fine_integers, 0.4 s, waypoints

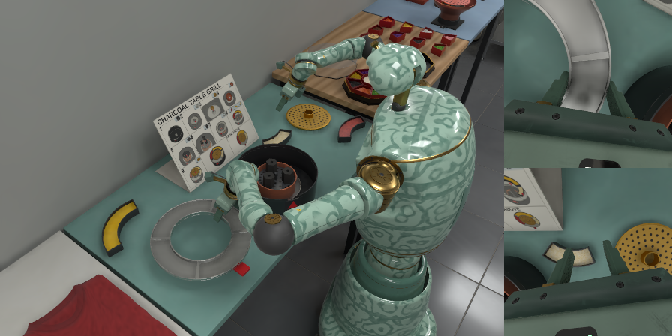R 554 -246 142, 39 -1 -92, -1 -100 0, 49. L 524 288 69, 36 -5 -93, -9 -100 2, 60. Base. Camera 18 1128 1130, 32 -67 -67, -90 -44 0
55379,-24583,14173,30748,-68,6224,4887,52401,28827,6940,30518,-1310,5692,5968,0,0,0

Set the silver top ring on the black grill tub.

55362,-24622,14134,30758,-77,6215,4887,47485,18092,16600,30072,-4183,5647,4964,5,-8,4
